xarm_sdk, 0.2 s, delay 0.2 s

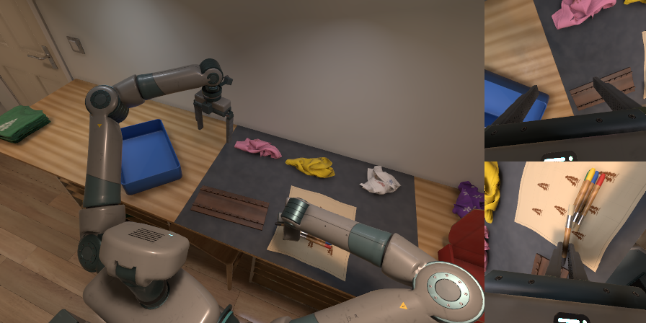R 499 -165 967, 37 11 -92, -84 -39 -38, 13. L 619 241 1128, 0 0 -100, 0 -100 0, 128. Base. Camera -1 -242 1820, 59 33 -74, 52 -85 3
right.set_servo_cartesian([499.3, -165.3, 967.1, -157.6, -2.9, -66.3])
right.set_gripper_position(86)
left.set_servo_cartesian([619.1, 241.0, 1127.7, 180.0, 0.1, 0.0])
left.set_gripper_position(850)
base.move(0.0, 0.0, 0.0)

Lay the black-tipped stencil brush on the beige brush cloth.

right.set_servo_cartesian([516.9, -222.9, 968.3, -153.2, -1.1, -78.0])
right.set_gripper_position(65)
left.set_servo_cartesian([619.3, 241.0, 1127.4, 180.0, 0.1, 0.0])
